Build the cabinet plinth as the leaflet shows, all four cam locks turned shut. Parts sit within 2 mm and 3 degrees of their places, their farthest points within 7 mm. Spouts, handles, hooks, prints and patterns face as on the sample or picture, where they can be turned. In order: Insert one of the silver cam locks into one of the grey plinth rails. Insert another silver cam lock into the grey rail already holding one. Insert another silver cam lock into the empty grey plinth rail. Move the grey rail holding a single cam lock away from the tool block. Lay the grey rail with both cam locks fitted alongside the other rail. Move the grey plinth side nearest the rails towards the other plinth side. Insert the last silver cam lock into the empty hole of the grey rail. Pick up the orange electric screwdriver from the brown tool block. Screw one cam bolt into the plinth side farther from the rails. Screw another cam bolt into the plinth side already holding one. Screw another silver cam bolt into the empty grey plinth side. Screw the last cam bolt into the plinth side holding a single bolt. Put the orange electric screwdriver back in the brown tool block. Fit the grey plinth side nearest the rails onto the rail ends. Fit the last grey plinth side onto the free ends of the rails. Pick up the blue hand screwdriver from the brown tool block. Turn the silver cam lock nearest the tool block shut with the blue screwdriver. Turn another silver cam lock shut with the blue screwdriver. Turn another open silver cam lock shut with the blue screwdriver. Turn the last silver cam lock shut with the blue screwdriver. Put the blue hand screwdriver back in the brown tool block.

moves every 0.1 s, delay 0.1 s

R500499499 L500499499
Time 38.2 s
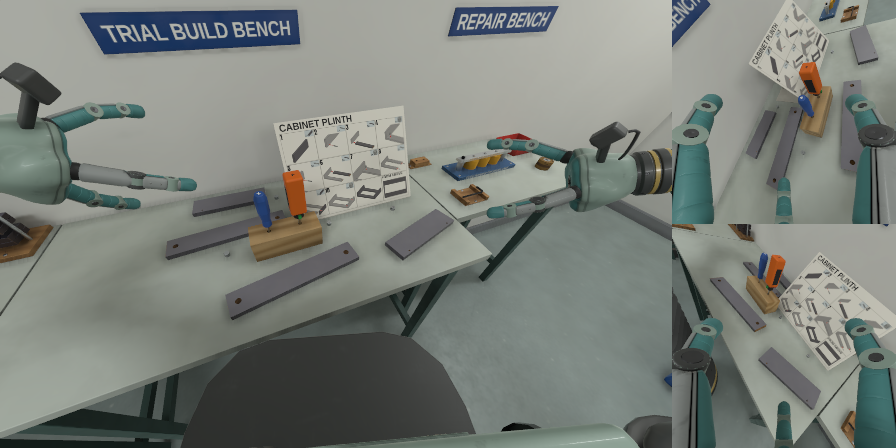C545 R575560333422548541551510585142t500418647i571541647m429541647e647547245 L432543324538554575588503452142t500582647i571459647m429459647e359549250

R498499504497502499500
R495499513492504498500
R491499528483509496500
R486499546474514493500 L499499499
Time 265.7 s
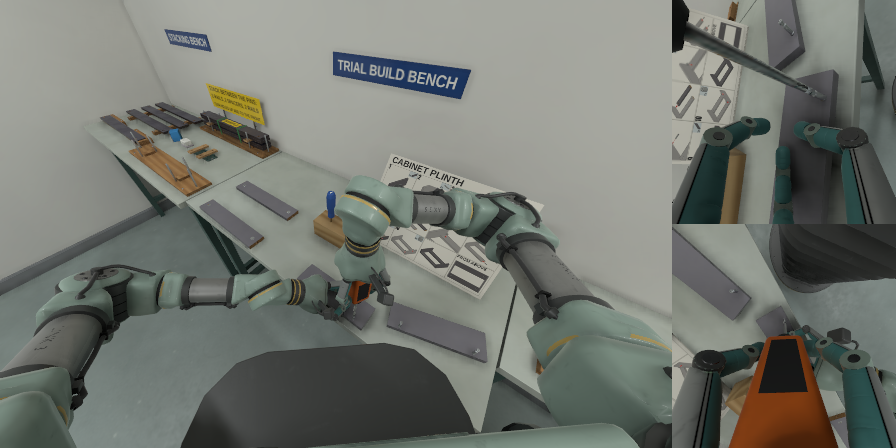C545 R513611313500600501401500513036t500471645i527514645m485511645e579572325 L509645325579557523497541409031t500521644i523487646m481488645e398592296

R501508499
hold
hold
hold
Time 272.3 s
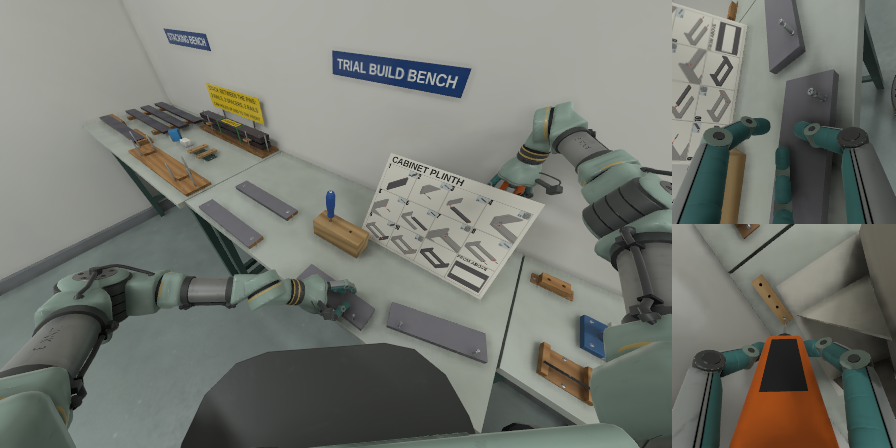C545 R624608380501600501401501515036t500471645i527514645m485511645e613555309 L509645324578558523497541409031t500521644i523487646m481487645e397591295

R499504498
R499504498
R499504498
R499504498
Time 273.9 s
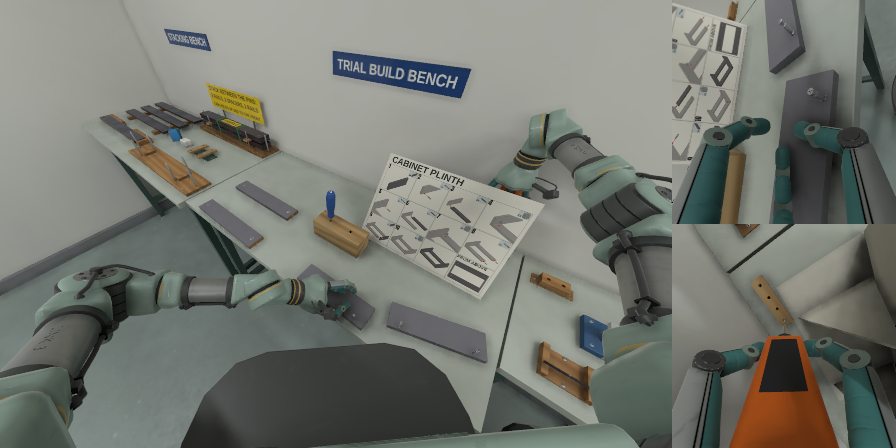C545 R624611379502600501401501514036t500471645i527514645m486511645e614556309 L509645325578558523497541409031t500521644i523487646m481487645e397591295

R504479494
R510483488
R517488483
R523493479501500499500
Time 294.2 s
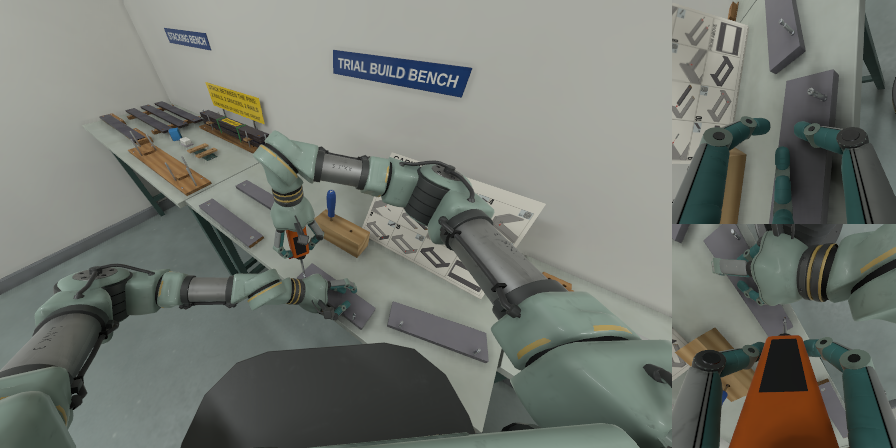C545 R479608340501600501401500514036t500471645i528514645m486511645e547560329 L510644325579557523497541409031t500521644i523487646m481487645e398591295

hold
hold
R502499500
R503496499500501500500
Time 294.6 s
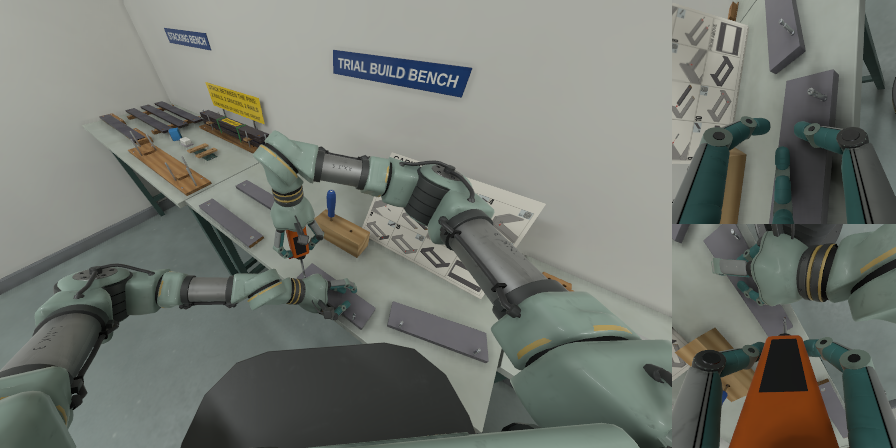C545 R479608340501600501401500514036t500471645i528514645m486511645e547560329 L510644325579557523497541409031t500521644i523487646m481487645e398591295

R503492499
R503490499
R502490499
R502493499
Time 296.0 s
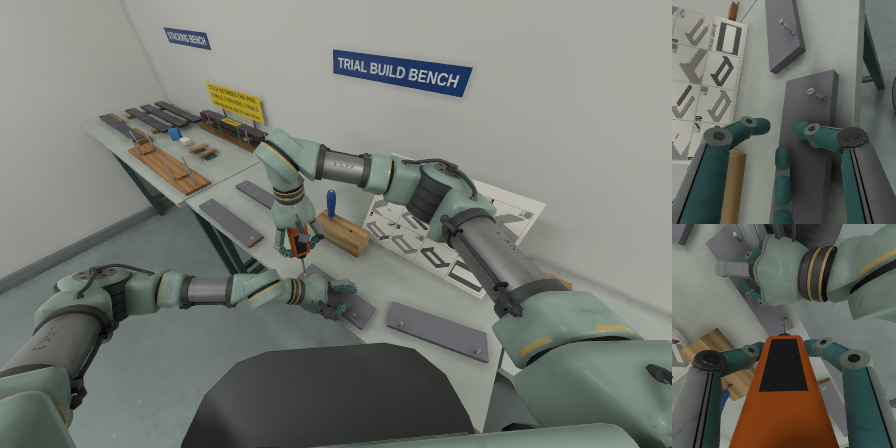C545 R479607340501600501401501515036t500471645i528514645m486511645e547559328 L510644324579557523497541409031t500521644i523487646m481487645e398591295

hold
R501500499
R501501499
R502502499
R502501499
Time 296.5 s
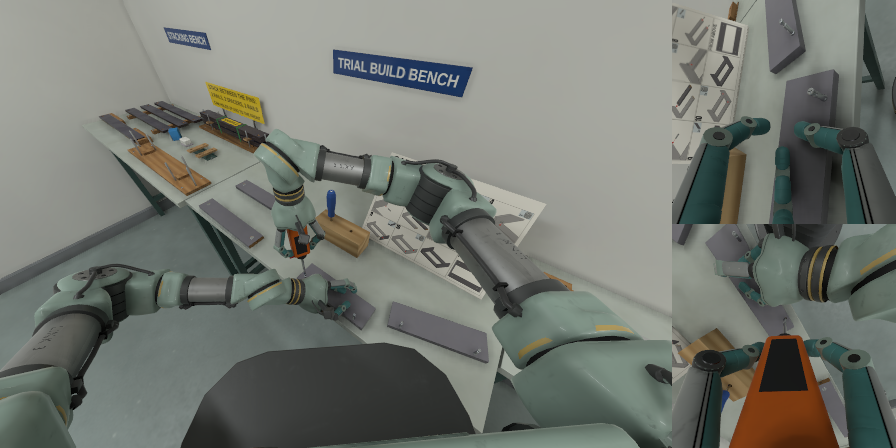C545 R479607340501600501401501515036t500471645i528514645m486511645e547560328 L510644324579557523497541409031t500521644i523487646m481487645e398591295

R502501499
R501501499
hold
R501502499
hold
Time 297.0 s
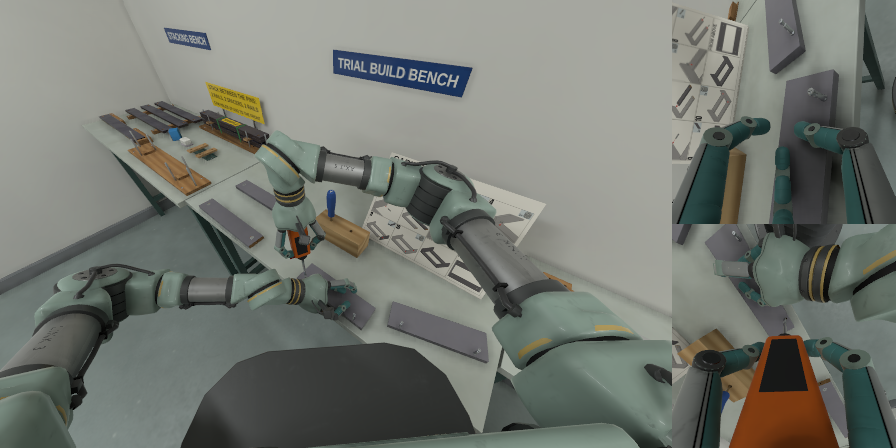C545 R479608340501600501401500515036t500471645i528514645m486511645e548560329 L510644325579557523497541409031t500521644i523487646m481487645e398591295

R501503499
hold
hold
hold
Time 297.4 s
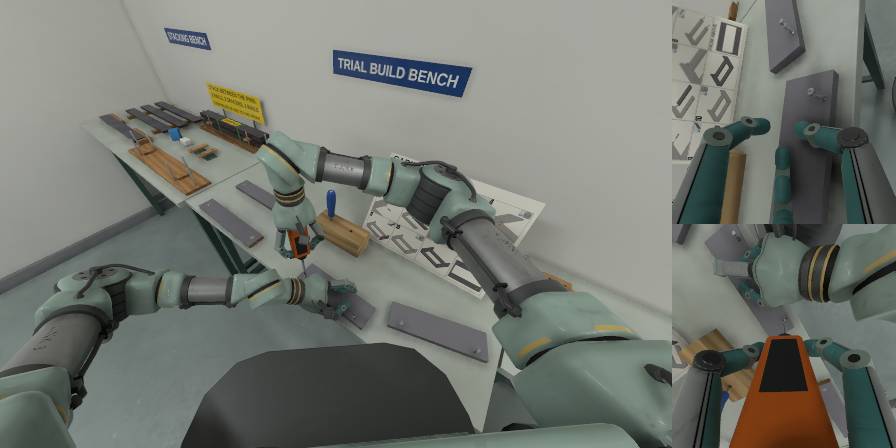C545 R479608340500600501401500515036t500471645i528514645m486511645e547560329 L510644325579557523497541409031t500521644i523487646m481487645e398591295

Rt500531484m534480470
hold
hold
hold
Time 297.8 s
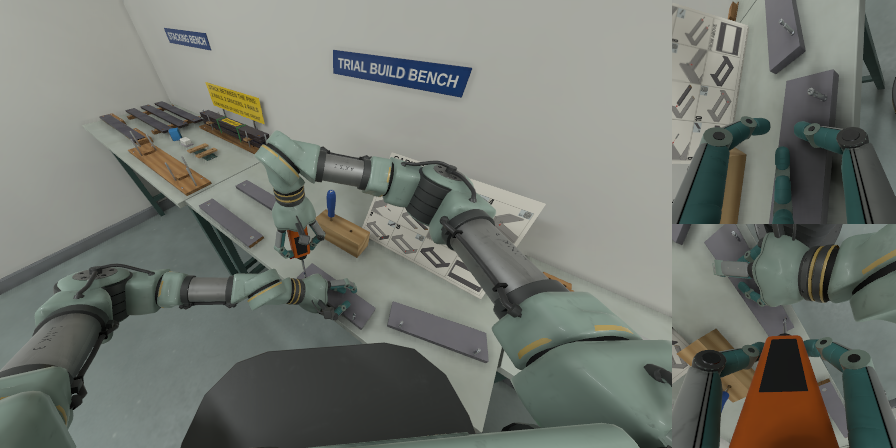C545 R479608340500600501401500515036t500471645i527514645m486511645e547560329 L510644325579557523497541409031t500521644i523487646m481487645e398591295

hold
R501502499
hold
hold
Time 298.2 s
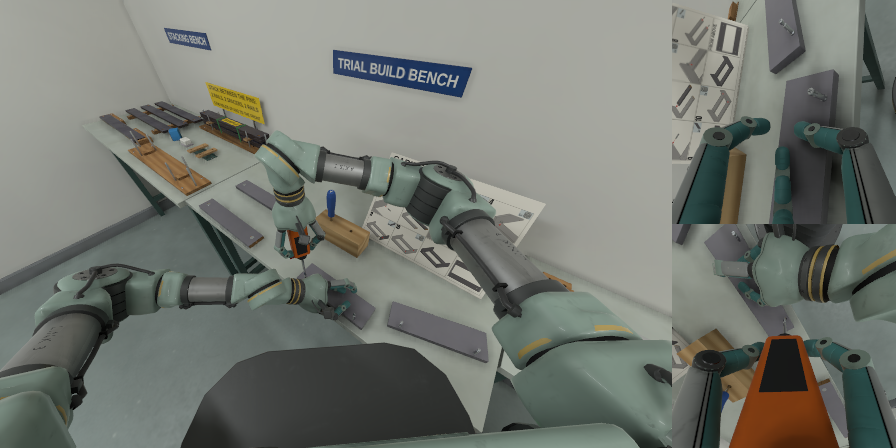C545 R479608340500600501401500514036t500471645i527514645m486511645e547560329 L510644325579557523497541409031t500521644i523487646m481487645e398591295

R502499499
R501495499
R501492499
R501489499
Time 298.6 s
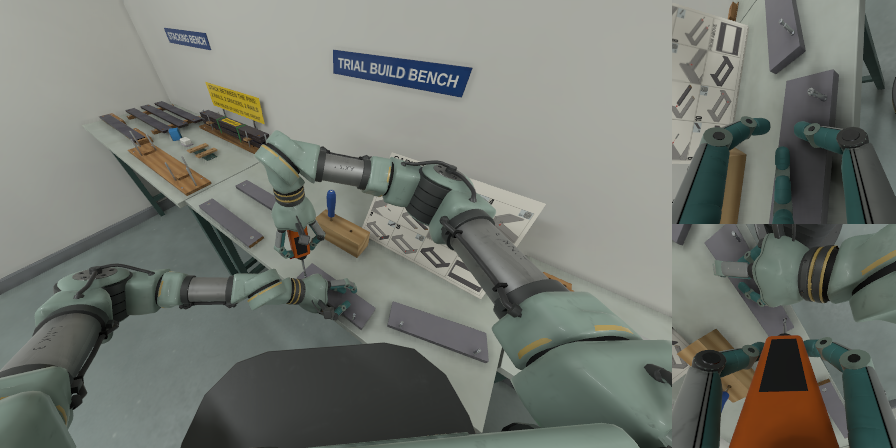C545 R479608340501600501401501515036t500471645i527514645m486511645e547560329 L510644325579557523497541409031t500521644i523487646m481487645e398591295

R501490499501499500500
R501493499
hold
R501498499500500500500
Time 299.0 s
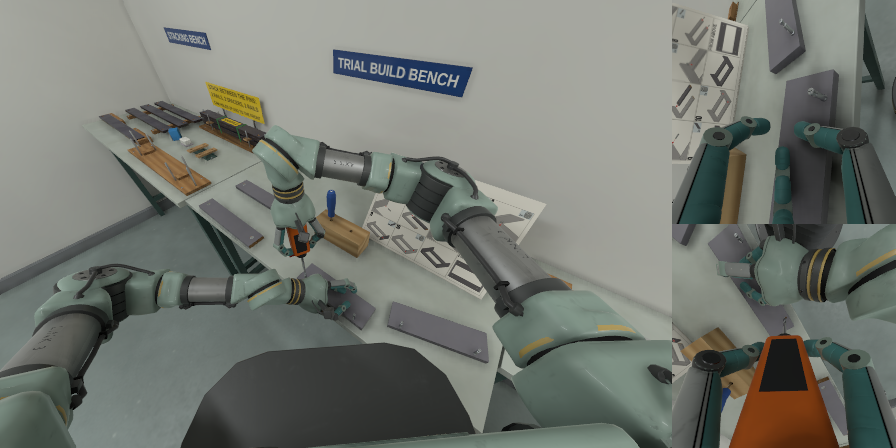C545 R479605340501600501401501514036t500471645i527514645m486511645e547558329 L510644324579557523497541409031t500521644i523487646m481487645e398591295

hold
R501498499
hold
R500500499
R500501499
R499502498
R500502498
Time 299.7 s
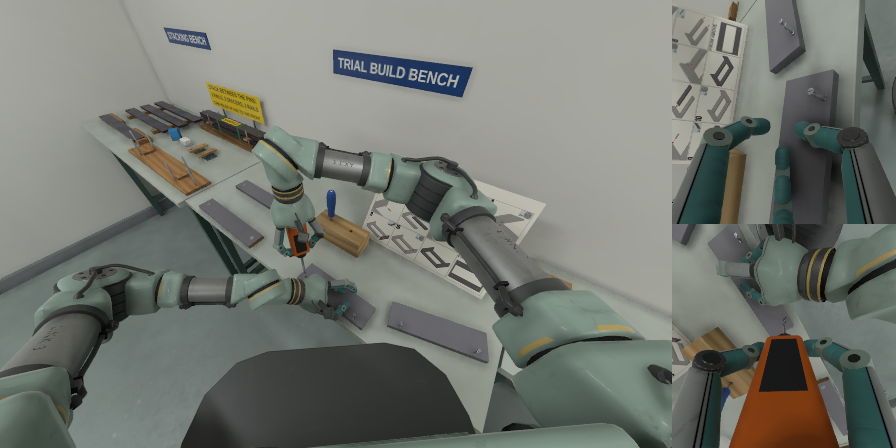C545 R479606340501600501401501514036t500471645i527514645m486511645e547559328 L510644324579557523497541409031t500521644i523487646m481487645e398591295

hold
hold
hold
hold
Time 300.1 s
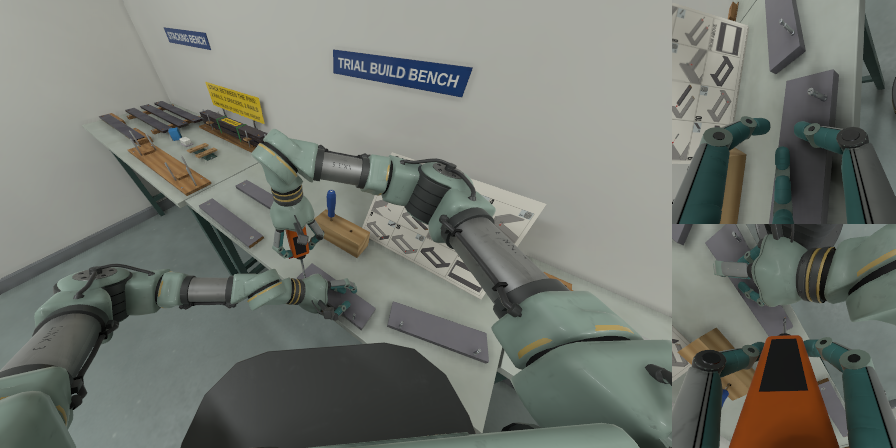C545 R479607339501600501401501514036t500471645i527514645m486511645e547559328 L510644324579557523497541409031t500521644i523487646m481487645e398591295

R501499499
R501500499
R501502500
hold
R501501499
R501501499
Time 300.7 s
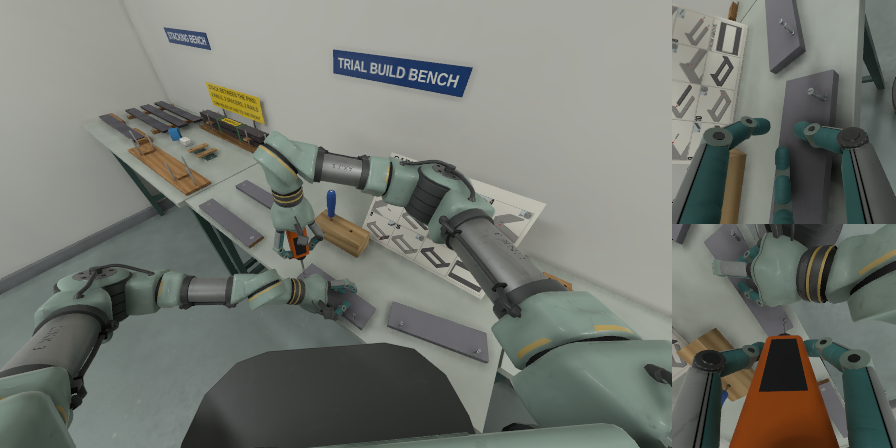C545 R479608340501600501401501514036t500471645i527514645m486511645e547560328 L510644324579557523497541409031t500521644i523487646m481487645e398591295

R501501499
R501501499
R501501499
R501502499
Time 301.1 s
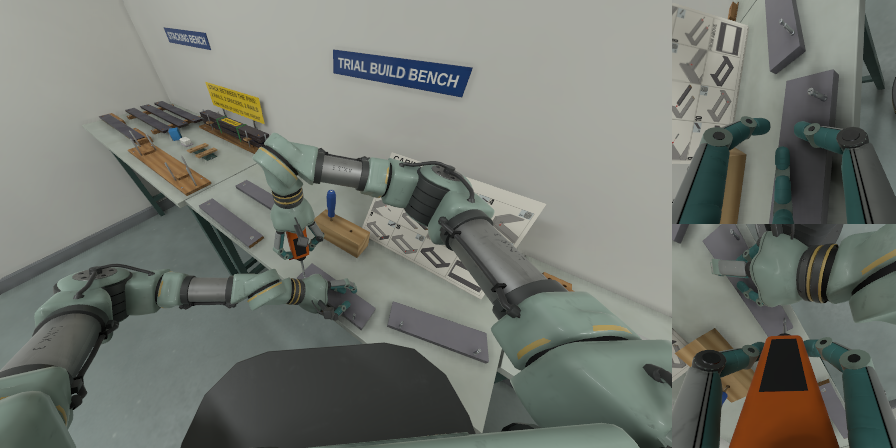C545 R479608340501600501401501514036t500471645i527514645m486511645e547560328 L510644324579557523497541409031t500521644i523487646m481487645e398591295

hold
hold
hold
R502503499
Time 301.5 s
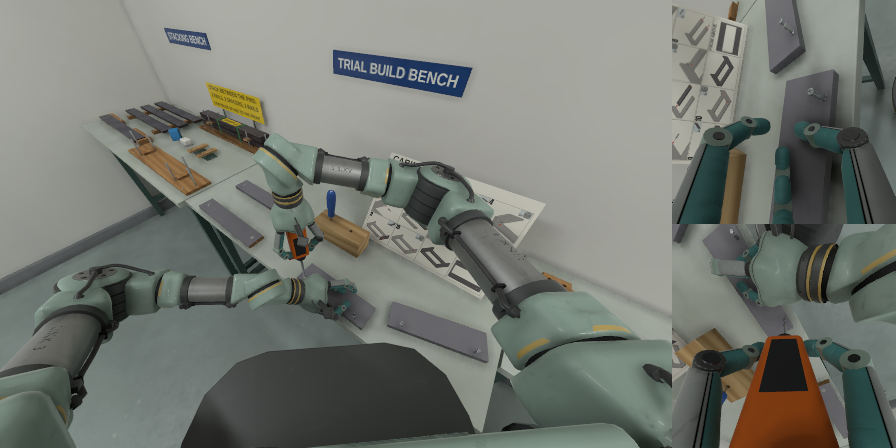C545 R478608340501600501401501514036t500471645i527514645m486511645e547560329 L510644325579557523497541409031t500521644i523487646m481487645e398591295

hold
hold
hold
hold
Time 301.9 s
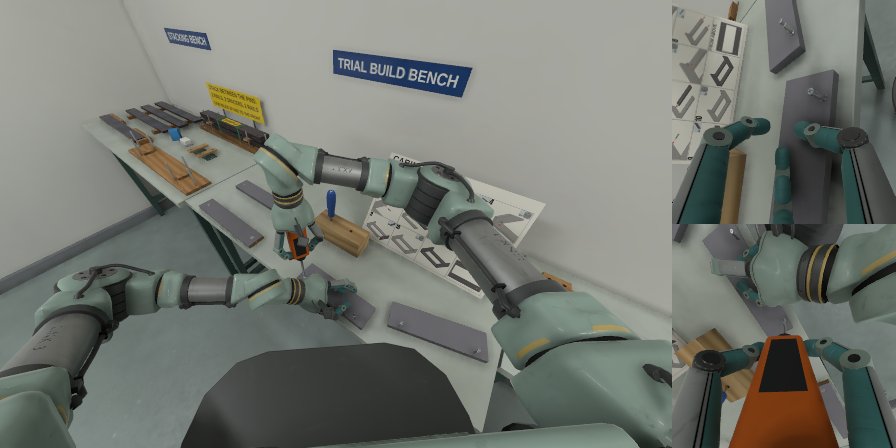C545 R479609340501600501401500514036t500471645i528514645m486511645e547561329 L510644325579557523497541409031t500521644i523487646m481487645e398591295

hold
hold
hold
R501505499
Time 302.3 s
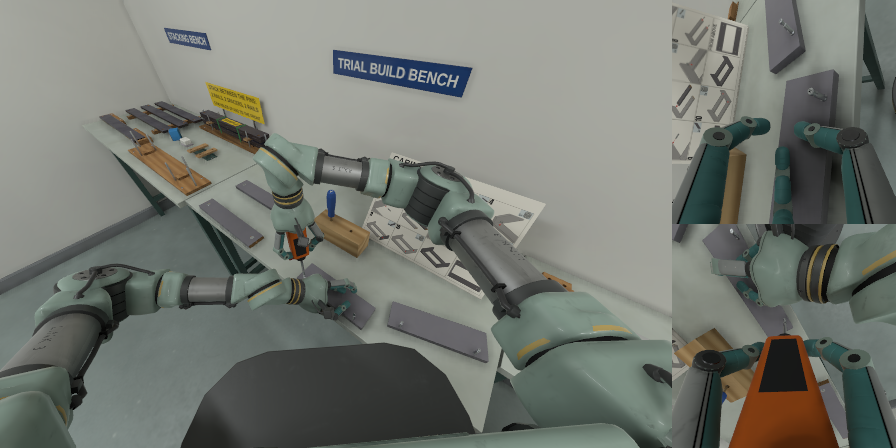C545 R479609340501600501401500514036t500471645i528514645m486511645e547561329 L510644325579557523497541409031t500521644i523487646m481487645e398591295

R501507499
R501508499
R502509500
R502509500
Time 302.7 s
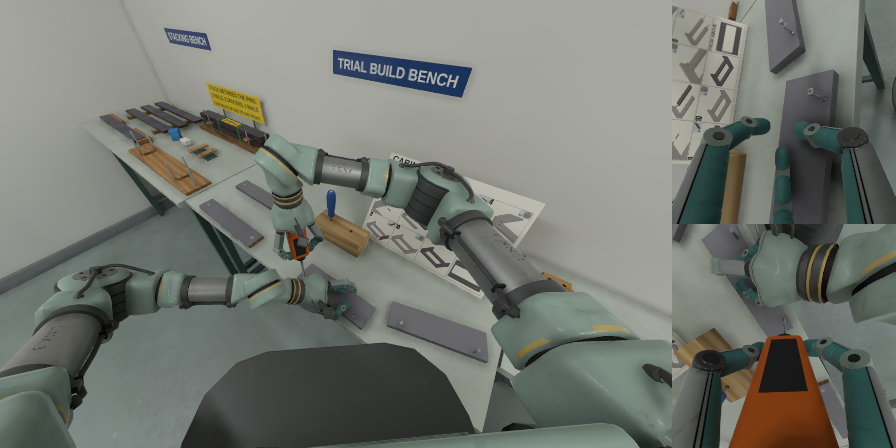C545 R478609340501600502401500514036t500471645i528514645m486511645e547561329 L509644325579557523497541409031t500521644i523487646m481487645e398591296

R502510500
hold
Rt500532482i459479472m533478469
hold
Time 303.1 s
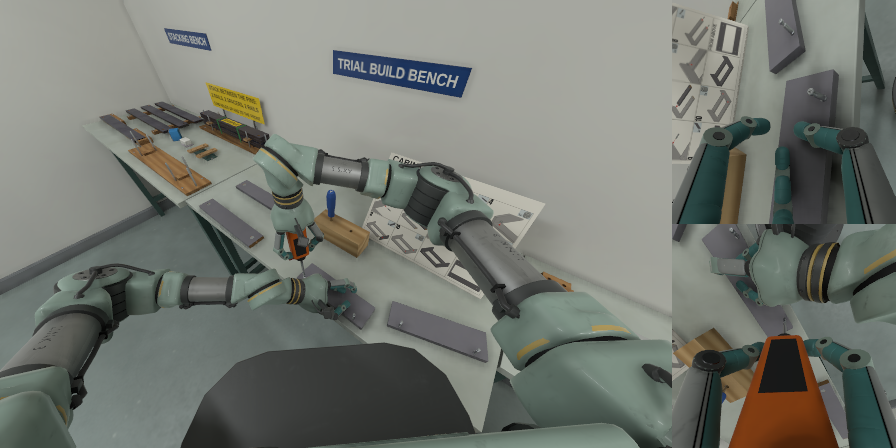C545 R478609340501600501401500513036t500471645i528514645m486511645e547561329 L509644325579557523497541409031t500521644i523487646m481487645e398591296

R502509499
R502509499
R502510499
hold
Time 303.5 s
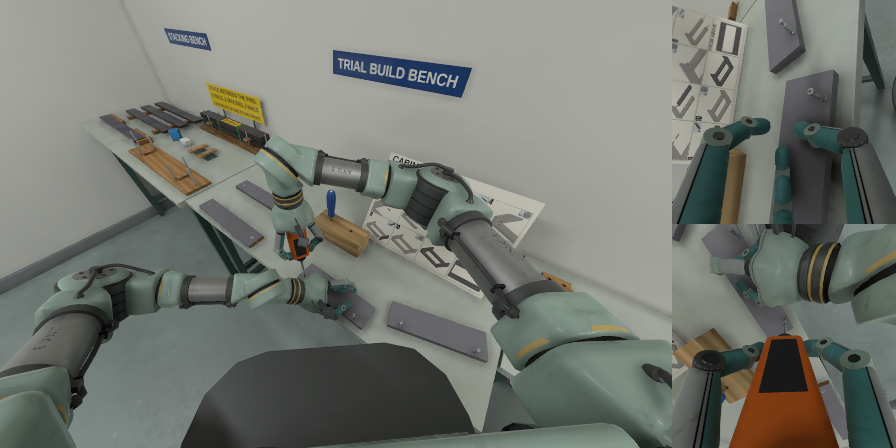C545 R478609340501600501401501513036t500471645i527514645m486511645e547561329 L509644325579557523497541409031t500521644i523487646m481487645e398591296

hold
hold
R501509499
R501510499
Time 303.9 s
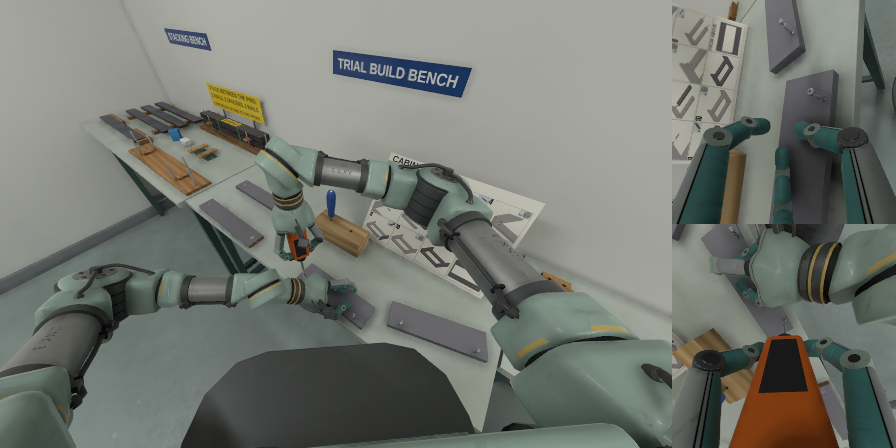C545 R478610340501600501401501513036t500471645i527514645m486511645e547561329 L509644325579557523497541409031t500521644i523487646m481487645e398591296

hold
hold
R502510500
hold
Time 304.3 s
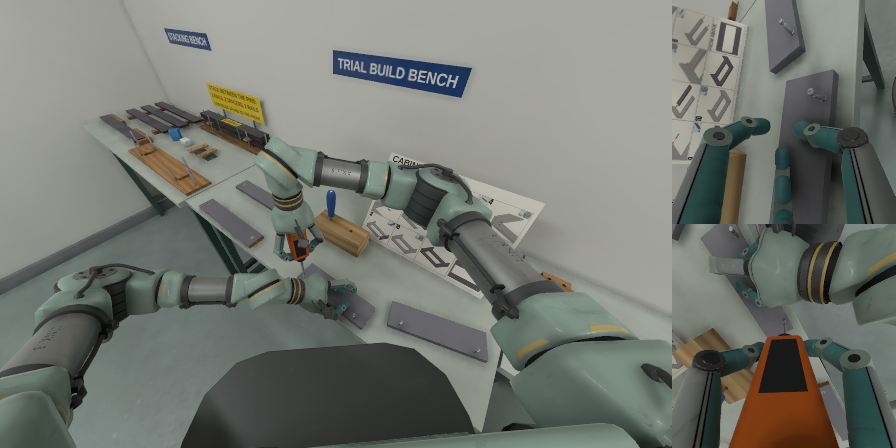C545 R478610340501600502401501513036t500471645i527514645m486511645e546562329 L509644325578557523497541409031t500521644i523487646m481487645e398591296

hold
R502510499
hold
hold
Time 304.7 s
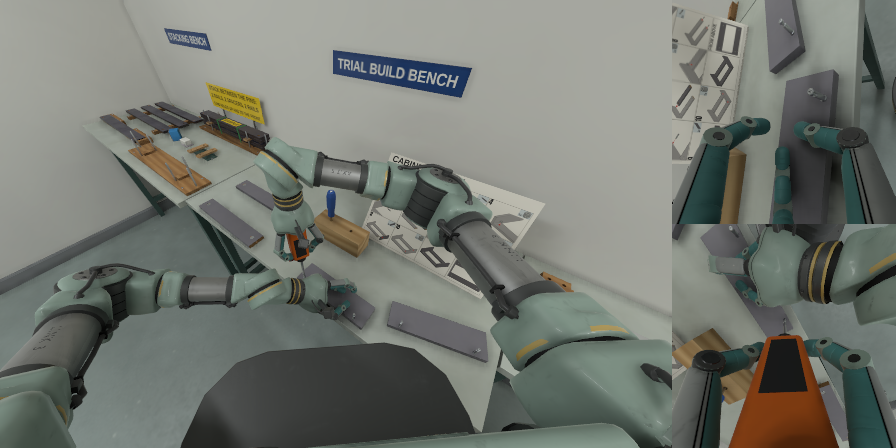C545 R478610340501600501401501513036t500471645i528514645m486511645e546562329 L509644325578557523497541409031t500521644i523487646m481487645e398591296

hold
R502510499
hold
hold
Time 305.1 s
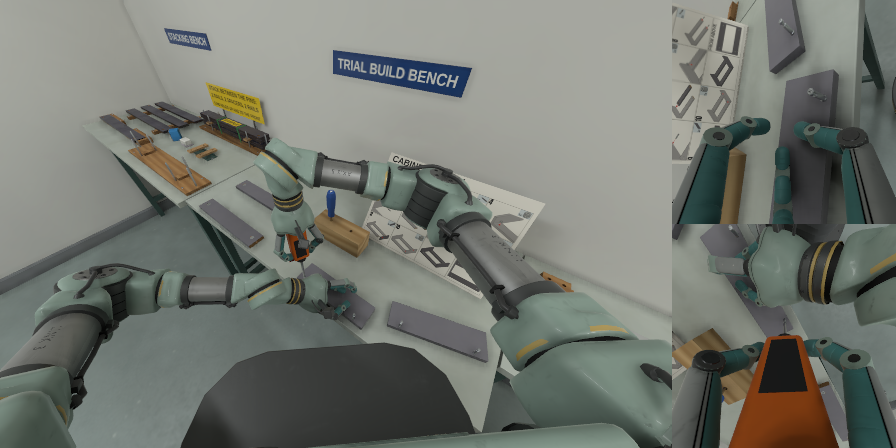C545 R478611340501600502401501513036t500471645i528514645m486511645e546562329 L509644325578557523497541409031t500521644i523487646m481487645e398591296

hold
R502510499
R502511500
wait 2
R502511499
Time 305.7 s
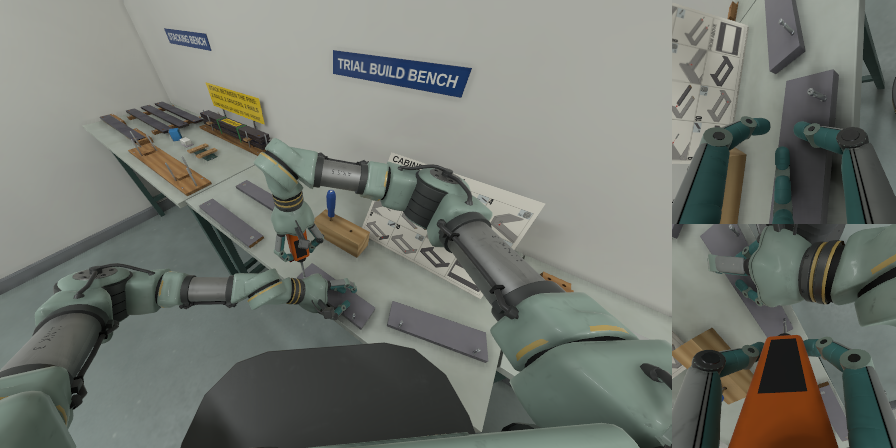C545 R478611340501600502401501512036t500471645i528514645m486512645e546562329 L509644325578557523497541409031t500521644i523487646m481487645e398591296

hold
hold
hold
hold
R502504499 L498496499t500507503m495500501
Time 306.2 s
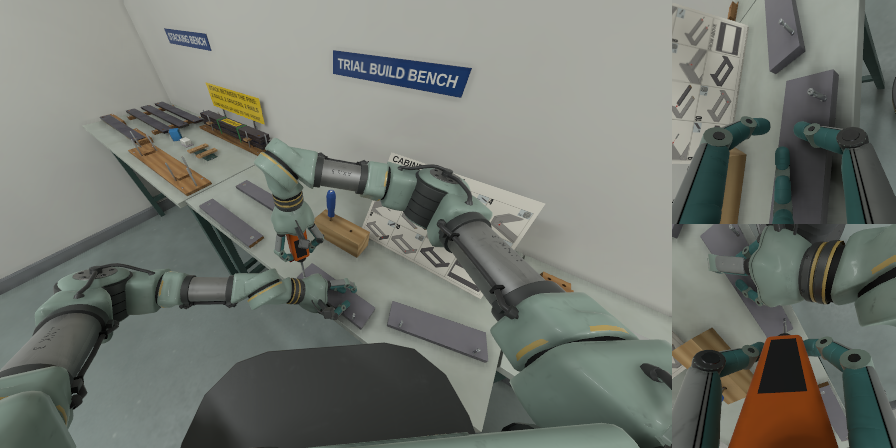C545 R478611340501600502401501512036t500471645i528514645m486512645e546562329 L509644325578557523497541409031t500521644i523487646m481487645e398591296

R502497499499502500500 L497487499t500509503i503498500m493498501
R504490501500497500500 L496477498t500511502i505497500m492497501
R506484504500490500500 L496470497499499500500t500506501i504498500m495498501
R512482508501477500500 L494469495495495500500t500511500i509495500m490495500
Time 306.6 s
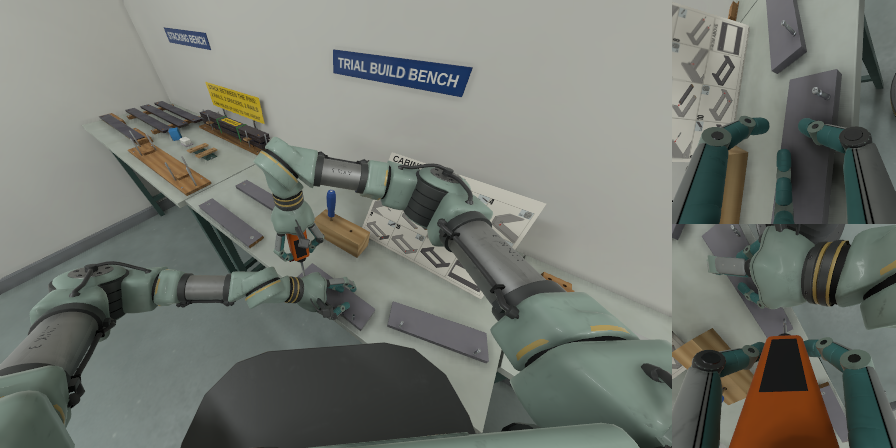C545 R479610340501600501401501512036t500471645i527514645m486511645e547561328 L509642324578558523497541409042t500529646i525486646m475486646e397589295

R517484512500463500500 L492474494488490501500t500517500i515491500m485491500
R522489517500450500500 L489482493478481501500t500524500i521488500m479488500
R525492521500441500500 L487490495469472502500t500526500i524486500m476486500e497497498
R527494524500436500500t500532483i460477472m534479469 L487497496462464503500t500522500i520488500m480488500
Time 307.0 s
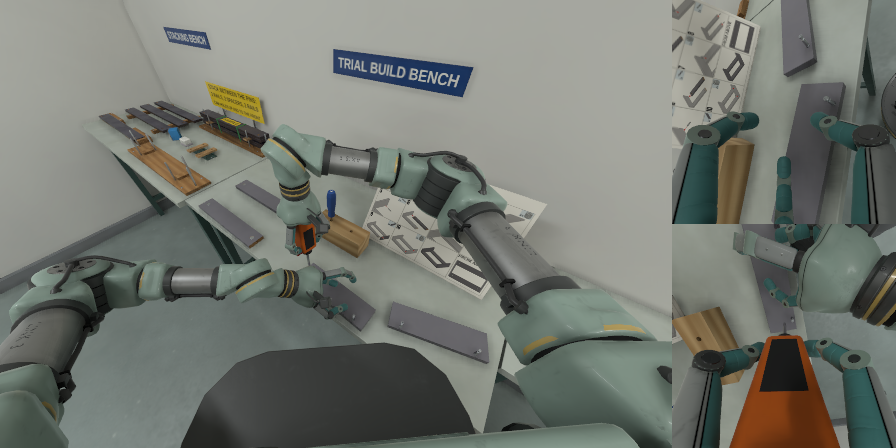C545 R483606343501600501402501478035t500471645i527515645m485511645e551555329 L506633323576561524506531405074t500546647i539478647m462478647e394585295

R528494524500433500500 L489500499460459504500m487492500
R528495524500432500500 L492502501460456505500
R528495523500432500500 L494502503461454506500
R527494523500432500500 L497502504463452507500
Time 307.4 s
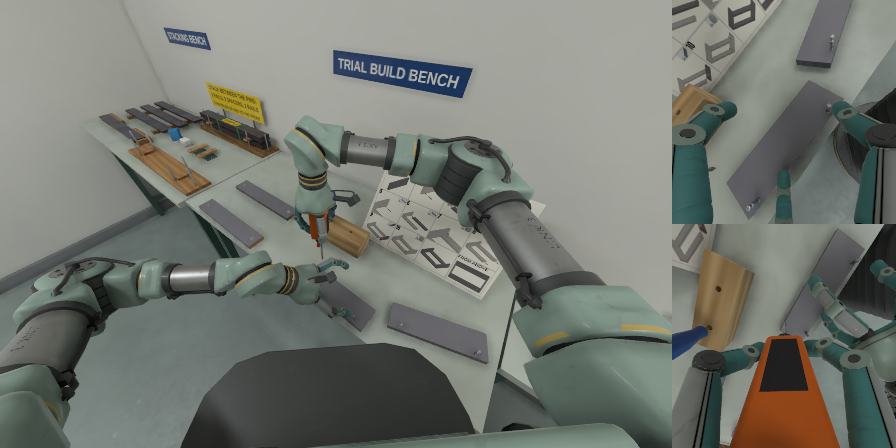C545 R492605352500600501449501414036t500471645i527514645m486511645e560547329 L501634323561576524551487415119t500568647i558466647m442466647e398588296

R527494523500432500500 L498502505466451508500
R527494523500432500500 L499502505468450509500
R527495523500432500500 L500502505471448510500
R526495522501432500500e508492499 L501502505473447511500
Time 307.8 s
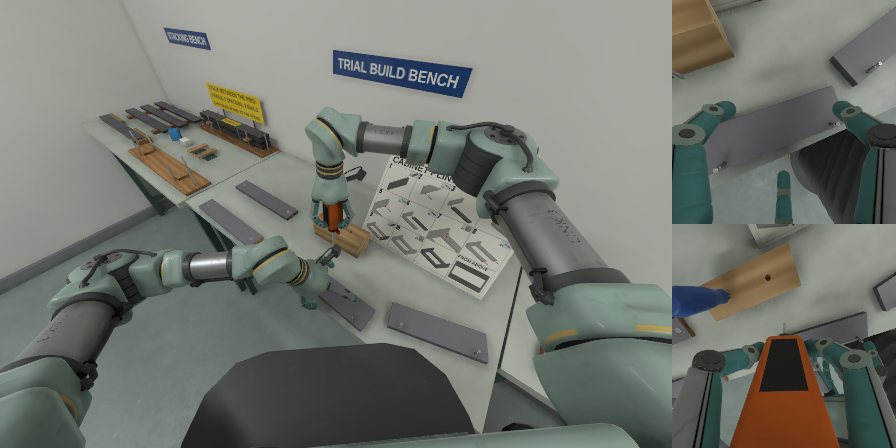C545 R500604360499600500521500402036t500471645i527514645m486511645e565542328 L499636325542589520587468462119t500568647i558466647m442466647e408588303

R526494522501432500500 L502502504475446511500
R525494522501432500500 L502501503478445512500e539488521
R525494522501432500500 L502501501480445513500e537480522
R523494520500436500500 L501500500483448513500e535477521
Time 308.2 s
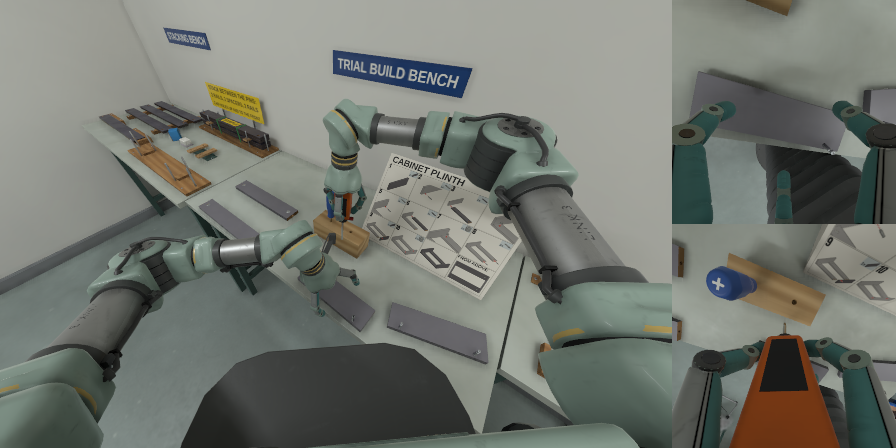C545 R507604367499600500576501435036t500471645i527514645m486511645e567540327 L499637326523596513595475518119t500568647i558466647m442466647e417587308

R521495518500441499500 L501499499486452512500
R516496514500453499500 L501499498489462510500
R511496510501465500500i460476472m534480469 L501498498492472508500
R506496505501479500500 L500499498495483505500e511495504
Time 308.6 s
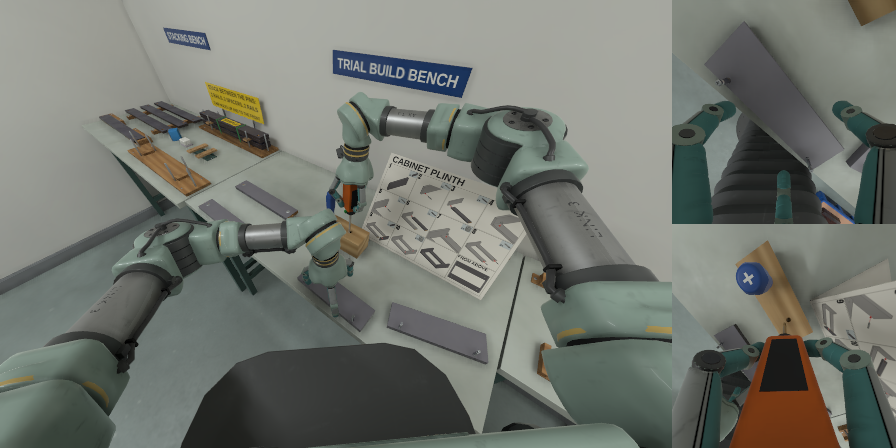C545 R514603373500600499600500495036t500471645i527514645m486511645e567537327 L499637326505600503573494568119t500568647i558466647m442466647e427581313

R503497501
L499499499500497501500
R500498498500499500500
R500498498
